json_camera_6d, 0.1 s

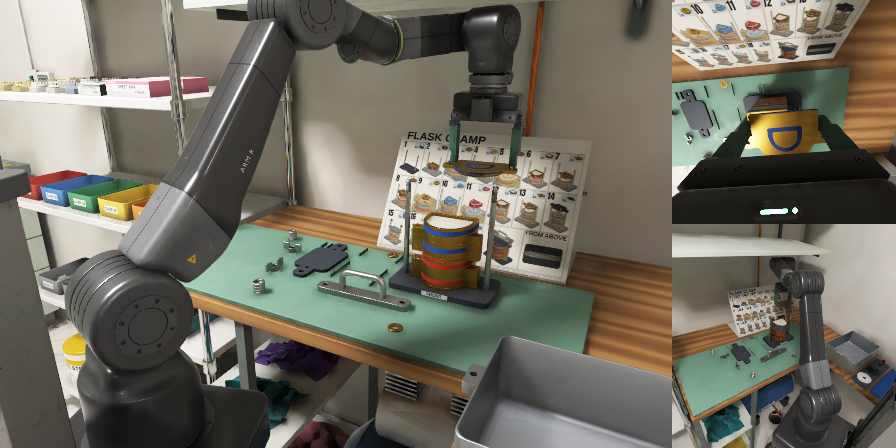R 270 -117 904, 2 94 33, 86 15 -49, 96. Base. Camera 448, -2 -94 -33
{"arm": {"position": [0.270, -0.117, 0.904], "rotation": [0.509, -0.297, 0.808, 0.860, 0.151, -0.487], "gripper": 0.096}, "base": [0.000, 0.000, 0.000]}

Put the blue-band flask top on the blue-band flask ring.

{"arm": {"position": [0.234, -0.109, 0.902], "rotation": [0.503, -0.290, 0.814, 0.864, 0.154, -0.479], "gripper": 0.086}, "base": [0.000, 0.000, 0.000]}
